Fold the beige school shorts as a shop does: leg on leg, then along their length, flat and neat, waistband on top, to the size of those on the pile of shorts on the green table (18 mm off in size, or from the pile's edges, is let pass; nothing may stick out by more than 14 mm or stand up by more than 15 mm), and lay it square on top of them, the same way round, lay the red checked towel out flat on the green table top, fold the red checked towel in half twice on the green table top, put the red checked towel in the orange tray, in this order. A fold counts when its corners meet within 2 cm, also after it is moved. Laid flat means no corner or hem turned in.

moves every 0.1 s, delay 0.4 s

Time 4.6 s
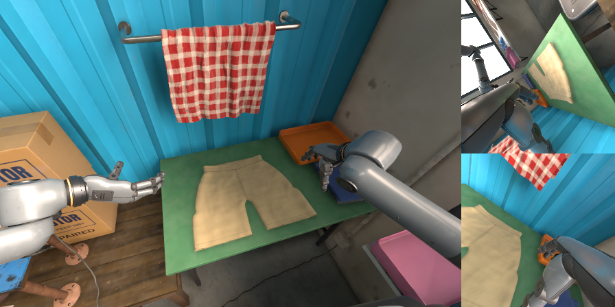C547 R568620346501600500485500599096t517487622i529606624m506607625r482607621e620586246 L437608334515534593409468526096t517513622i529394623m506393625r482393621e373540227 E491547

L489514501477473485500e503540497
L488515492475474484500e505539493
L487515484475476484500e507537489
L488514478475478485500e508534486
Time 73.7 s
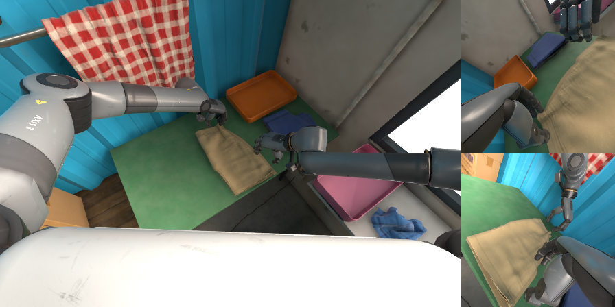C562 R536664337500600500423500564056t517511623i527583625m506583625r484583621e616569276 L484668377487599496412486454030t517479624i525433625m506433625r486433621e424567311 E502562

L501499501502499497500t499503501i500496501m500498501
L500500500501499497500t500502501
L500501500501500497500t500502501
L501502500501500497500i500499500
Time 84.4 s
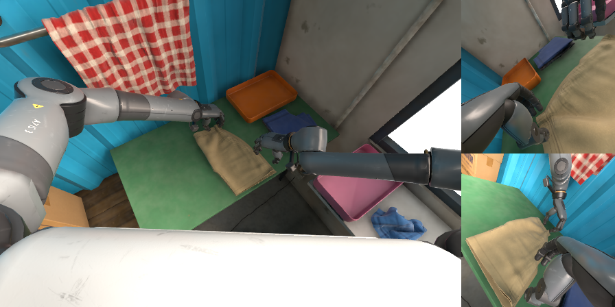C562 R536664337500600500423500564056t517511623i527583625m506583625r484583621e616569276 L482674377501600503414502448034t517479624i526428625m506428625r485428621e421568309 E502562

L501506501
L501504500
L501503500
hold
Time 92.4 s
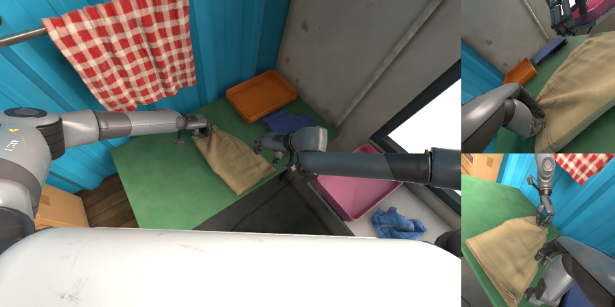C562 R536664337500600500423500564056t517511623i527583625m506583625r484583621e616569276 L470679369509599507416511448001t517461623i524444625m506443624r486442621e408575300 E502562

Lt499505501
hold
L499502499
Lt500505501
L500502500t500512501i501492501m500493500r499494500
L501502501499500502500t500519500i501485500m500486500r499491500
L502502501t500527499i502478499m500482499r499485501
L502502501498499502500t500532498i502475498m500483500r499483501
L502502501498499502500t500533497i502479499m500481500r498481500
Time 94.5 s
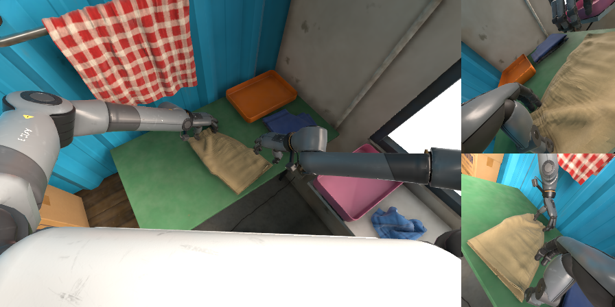C562 R536664337500600500423500564056t517511623i527583625m506583625r484583621e616569276 L474679372502600504415504447067t516497623i527414625m506413624r484414621e415571306 E502562

L504502501i500502500m500505500r501508500
L503502501t501499500
L503502501500500500500m500503500r500504499
L504502501m500502500r500503500
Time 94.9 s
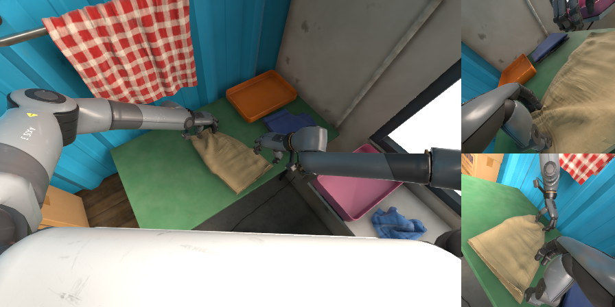C562 R536664337500600500423500564056t517511623i527583625m506583625r484583621e616569276 L475679372502600503415503447049t516488624i526427624m506418624r485422621e416571306 E502562

L504502501r500502500
L503501501t500498500i500501501
Lr500501500
Lm500501500
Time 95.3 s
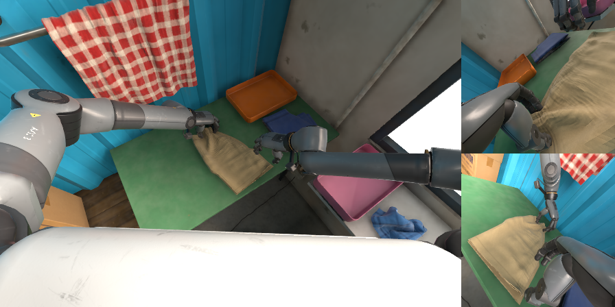C562 R536664337500600500423500564056t517511623i527583625m506583625r484583621e616569276 L476679373501600503415503447047t516489624i526428624m506423624r485429621e418571307 E502562

Li500501500r500502500
Lm500501500
Li500501500m500501500
hold
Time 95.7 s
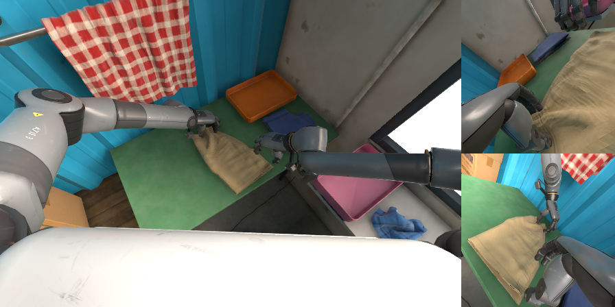C562 R536664337500600500423500564056t517511623i527583625m506583625r484583621e616569276 L477679374501600503415503447047t516490624i526429625m506424624r486432621e418572307 E502562

L501500499t501497500r500499500
L501496499t501496500i500497500m500499500r500495500
L501491499t501494500i501494500m500498500r499491500
L500486500i501494500r499491500
L500483500t500497500
L500482500m500499500
L500487499e497486503
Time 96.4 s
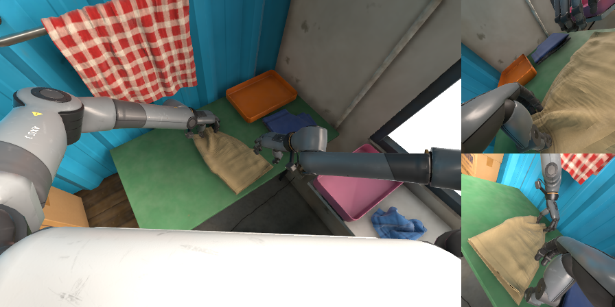C562 R536664337500600500423500564056t517511623i527583625m506583625r484583621e616569276 L477679373501600503415503447045t517488624i526429625m506425624r486432621e418571307 E502562

L501494499
hold
L499500500
hold
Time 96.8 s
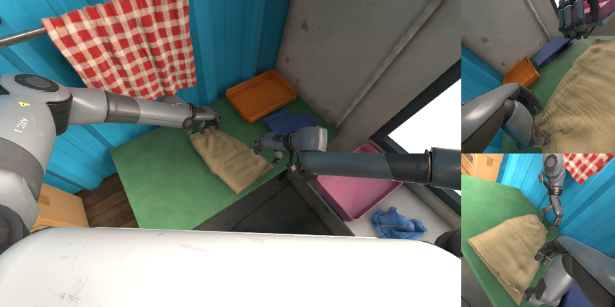C562 R536664337500600500423500564056t517511623i527583625m506583625r484583621e616569276 L477672373502600503415503447044t517484624i526423625m506423624r485423621e415564308 E502562

hold
hold
hold
hold
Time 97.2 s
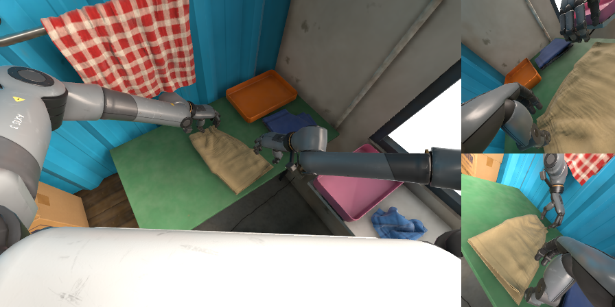C562 R536663337500600500423500564056t517511623i527583625m506583625r484583621e616569276 L477670373502600503415503447044t517484624i526423625m506423624r485423621e415562309 E502562

hold
hold
hold
hold
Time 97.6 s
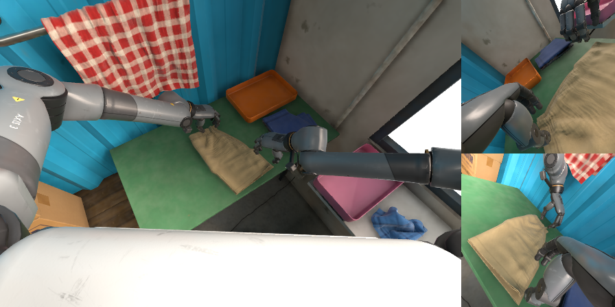C562 R536663337500600500423500564056t517511623i527583625m506583625r484583621e616569276 L477670373502600503415503447044t517484624i526423625m506423624r485423621e415562309 E502562

hold
hold
hold
hold
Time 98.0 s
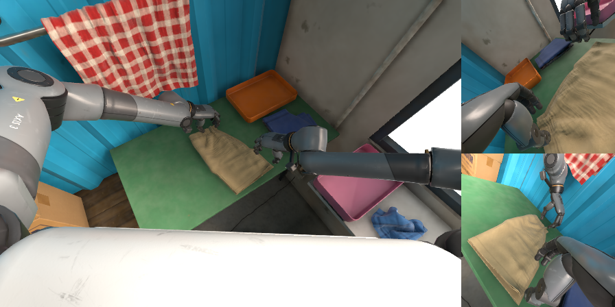C562 R536663337500600500423500564056t517511623i527583625m506583625r484583621e616569276 L477670373502600503415503447044t517484624i526423625m506423624r485423621e415562309 E502562

hold
hold
hold
hold
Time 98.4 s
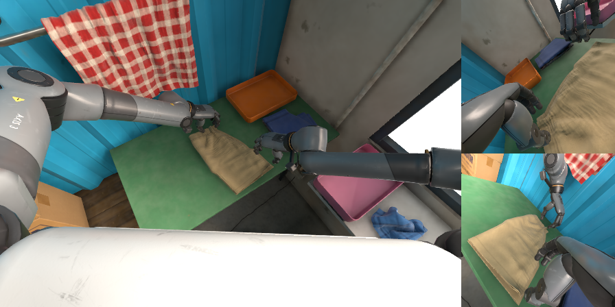C562 R536663337500600500423500564056t517511623i527583625m506583625r484583621e616569276 L477670373502600503415503447044t517484624i526423625m506423624r485423621e415562309 E502562

hold
L499500500t500501500i500499500m500499500r500499500
L497500499t500507500i501493500m500493500r499493500
L496501499t500512500i501488500m500488500r499488500
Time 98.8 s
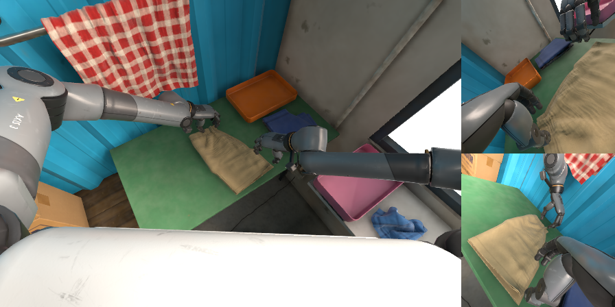C562 R536663337500600500423500564056t517511623i527583625m506583625r484583621e616569276 L477670373502600503415503447044t517484624i526423625m506423624r485423621e415562309 E502562

L496501499499500500500t500516500i502484500m500484500r499484500
L495501499499499501500t500515500i501485500m500486500r499486500
L495500499m500491500
L495500498
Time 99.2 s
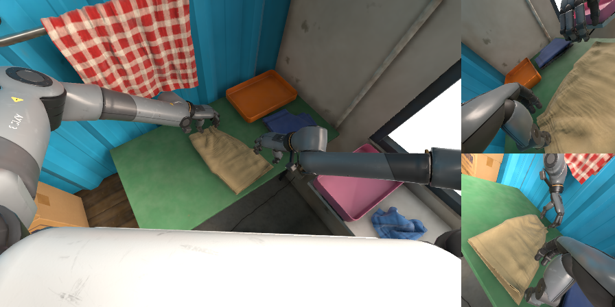C562 R536664337500600500423500564056t517511623i527583625m506583625r484583621e616569276 L476670373502600503416503447052t517487624i527419625m506419624r484419621e415562309 E502562

L494501498500499500500
L494502498
L494501498e495504497
L494501498500499500500e493505495
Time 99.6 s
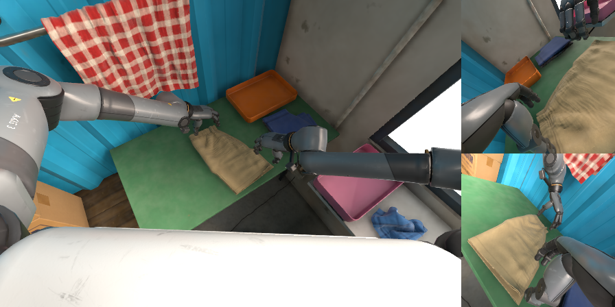C562 R536664337500600500423500564056t517511623i527583625m506583625r484583621e616569276 L474671373501600503416502446085t517504624i528402625m506403625r483403621e414562308 E502562

L495501499e494505495
L496501499
L495501499
L496501499
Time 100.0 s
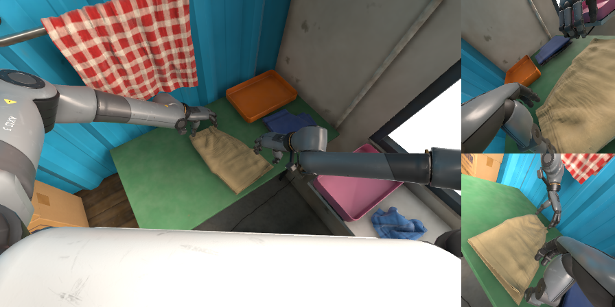C562 R536664337500600500423500564056t517511623i527583625m506583625r484583621e616569276 L471671372501600502417502445086t517505624i528402625m506402625r483403621e412562307 E502562

L497501499500499500500
L498503499501499499500
L499507499502500497500
L500508501
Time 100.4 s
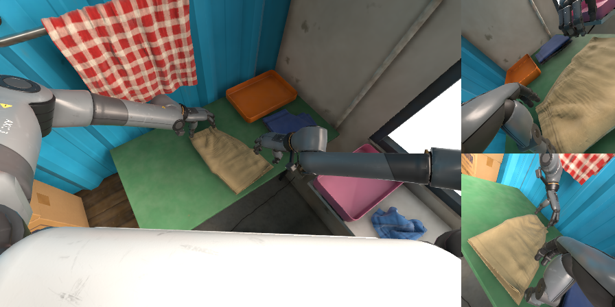C562 R536664337500600500423500564056t517511623i527583625m506583625r484583621e616569276 L469672371501600503417502444086t517505624i528402625m506402625r483403621e410563306 E502562

L501507501
L503507501
L503507502499500501500
L503506502
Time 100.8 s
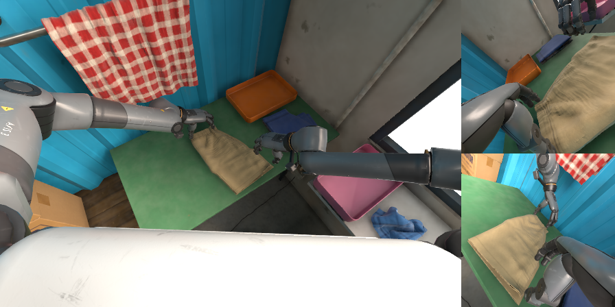C562 R536664337500600500423500564056t517511623i527583625m506583625r484583621e616569276 L469674371503600504417505444086t517505624i528402625m506402625r483403621e410565305 E502562

L502506502499500501500
L503505502499500502500
L503504502499500502500
L501503501
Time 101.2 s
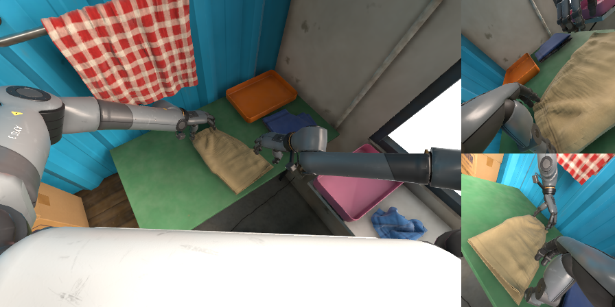C562 R536664337500600500423500564056t517511623i527583625m506583625r484583621e616569276 L470677372503600504417504444086t517505624i528402625m506402625r483403621e412568305 E502562

L500503500
L500503500
hold
hold
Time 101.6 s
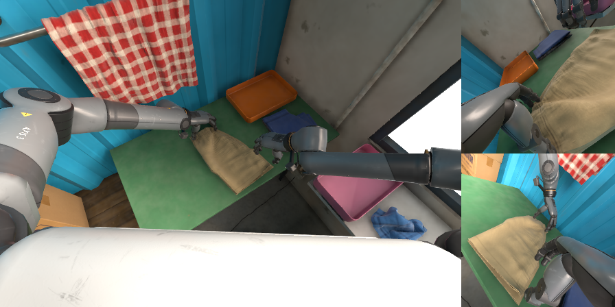C562 R536664337500600500423500564056t517511623i527583625m506583625r484583621e616569276 L471679373500600502417502444087t517505624i528402625m506402625r483403621e414570306 E502562

hold
L500501499500500500500t500506499i501495499m500492500r499493500
L501501500t500509498i501494499m500489500r499492500
L501502501500500500500t500509498i501494499
L502501501t500506498m500498500
